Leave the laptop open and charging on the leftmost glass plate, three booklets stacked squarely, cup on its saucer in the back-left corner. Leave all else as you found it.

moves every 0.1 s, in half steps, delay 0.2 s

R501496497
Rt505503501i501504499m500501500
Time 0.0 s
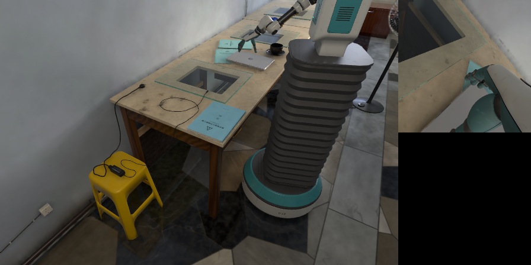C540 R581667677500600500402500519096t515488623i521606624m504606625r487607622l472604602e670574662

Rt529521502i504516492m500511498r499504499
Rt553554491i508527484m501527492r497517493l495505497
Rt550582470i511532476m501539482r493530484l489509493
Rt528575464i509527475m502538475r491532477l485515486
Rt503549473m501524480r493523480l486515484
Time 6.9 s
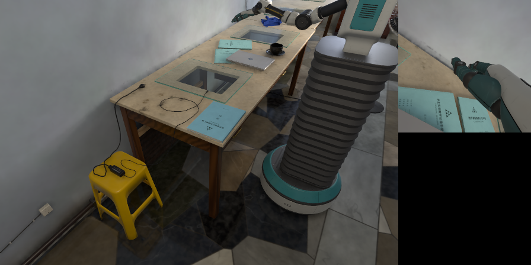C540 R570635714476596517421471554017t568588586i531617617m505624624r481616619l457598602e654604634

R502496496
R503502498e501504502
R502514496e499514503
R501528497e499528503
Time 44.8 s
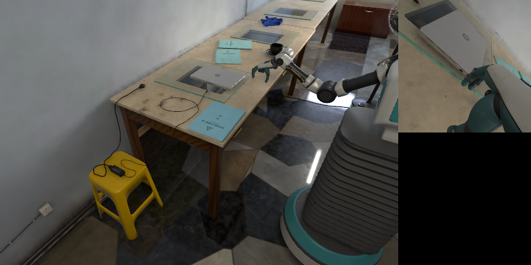C540 R594683605496599516417488554064t515508625i524586626m506587625r490540566l478539559e668665532

R562490572507506484500t500499500i500498500r500501500
R564490571507506484500t501509499i500493499m500494499r500500499
R568490571506506487500t502527493i499484497m500485496r500500497l501500498
R571490568506508487500t500500499i500501500m500499500r500500501l501500500
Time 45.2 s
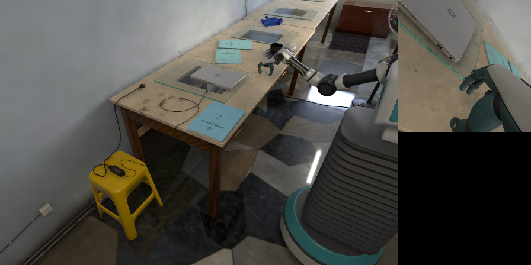C540 R606682621508597521418494557050t515515625i523579626m506580625r490540566l478539559e671659541

R570490562506508487500t499491501r500500501
R550492542504506491500
hold
R504496500
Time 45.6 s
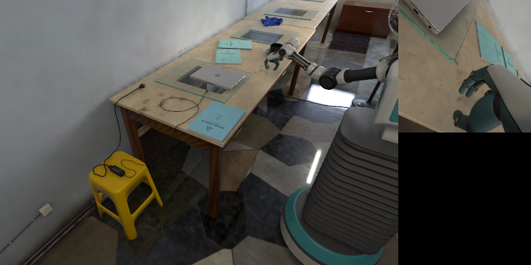C540 R618681634517596524420499560038t515522623i523575625m506575625r490540566l479539559e674655546

hold
hold
B500501500
B501505500
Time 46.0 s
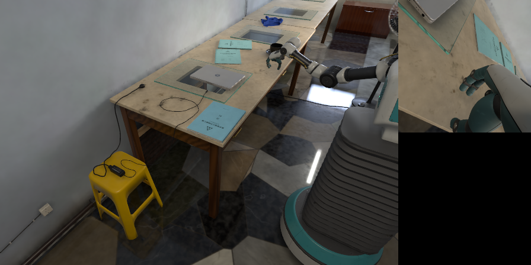C540 R621681636519595524421500561048t515515624i524578625m506578625r490540566l479539559e675654547

B503511500
B505518500
R496494493 B507526500
B508532501
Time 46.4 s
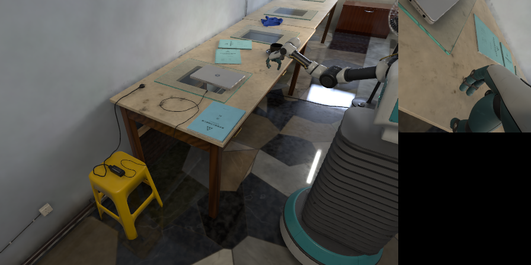C540 R620681635518595524421500561048t515515624i524578625m506578625r490540566l479539559e673654546

B509538501
B511544501
B512550500
B514554500
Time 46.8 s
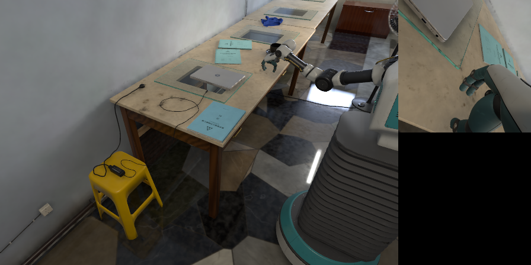C540 R610681626518595524421500561048t515515624i524578625m506578625r490540566l479539559e663654536

B515558501
B516563501
B516566501
B517569501
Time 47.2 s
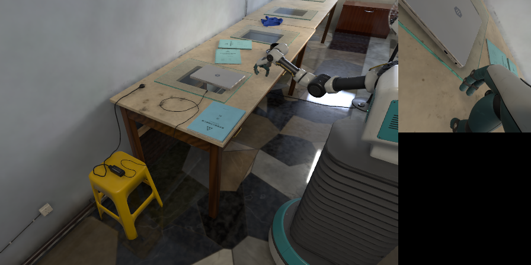C540 R593681610518595524421500561048t515515624i524578625m506578625r490540566l479539559e647654521

B518570501
B518572501
B518573500
B518573501
